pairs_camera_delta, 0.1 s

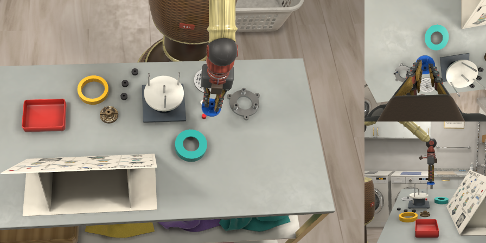R 96 -61 1559, -4 46 89, -100 -7 -1, 19. Base. Camera 1522, 5 -45 -89

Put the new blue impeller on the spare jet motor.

position x=-34 y=-35 z=-24 rotation rx=+0.5 ry=-0.3 rz=+0.2 grip=-10
